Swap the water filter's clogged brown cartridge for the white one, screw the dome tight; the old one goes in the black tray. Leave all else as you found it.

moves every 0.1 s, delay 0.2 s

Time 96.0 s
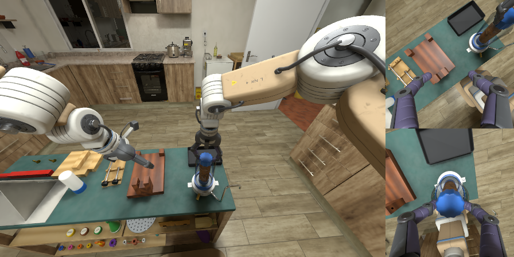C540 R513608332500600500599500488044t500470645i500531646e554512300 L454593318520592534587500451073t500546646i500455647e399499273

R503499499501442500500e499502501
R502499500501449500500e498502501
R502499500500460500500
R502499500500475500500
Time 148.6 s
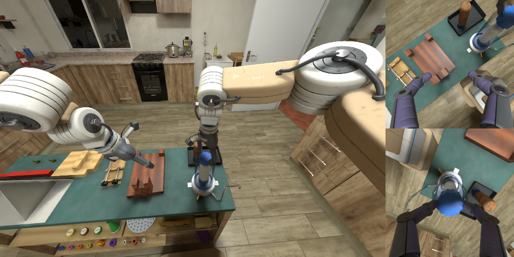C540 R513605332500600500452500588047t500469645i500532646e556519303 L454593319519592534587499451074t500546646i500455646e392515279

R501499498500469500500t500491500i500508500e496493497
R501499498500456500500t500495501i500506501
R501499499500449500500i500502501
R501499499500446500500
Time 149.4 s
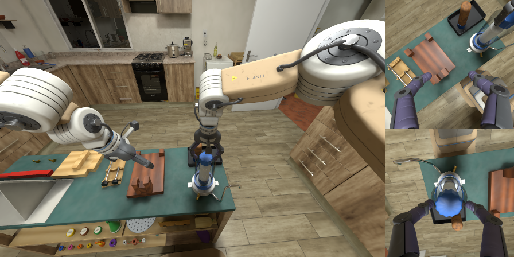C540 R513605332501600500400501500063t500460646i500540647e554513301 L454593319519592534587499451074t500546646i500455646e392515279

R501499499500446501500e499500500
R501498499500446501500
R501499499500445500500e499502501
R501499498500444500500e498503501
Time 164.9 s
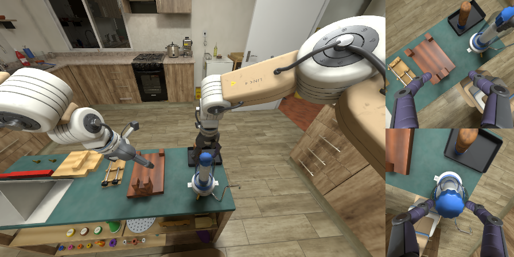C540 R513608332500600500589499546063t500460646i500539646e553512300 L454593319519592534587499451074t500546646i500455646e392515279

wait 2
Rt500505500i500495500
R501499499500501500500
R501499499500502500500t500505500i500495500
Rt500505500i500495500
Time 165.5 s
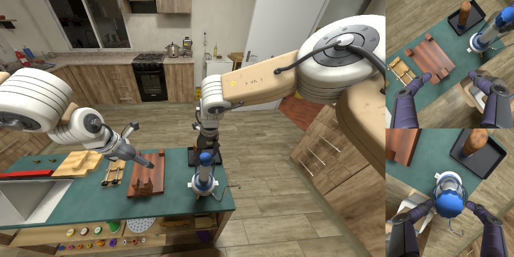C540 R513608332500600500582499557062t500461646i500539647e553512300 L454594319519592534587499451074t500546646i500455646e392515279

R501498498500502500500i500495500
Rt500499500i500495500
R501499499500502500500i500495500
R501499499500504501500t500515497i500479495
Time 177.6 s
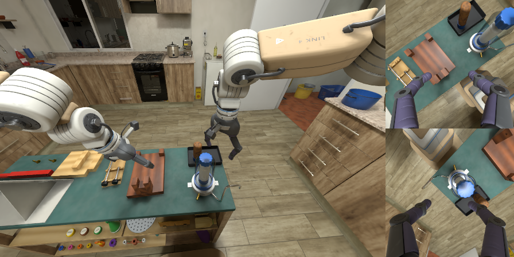C540 R524587326501600500425501567074t500454646i500545646e568503297 L454593319519592534587500451074t500546646i500455646e392515279

done
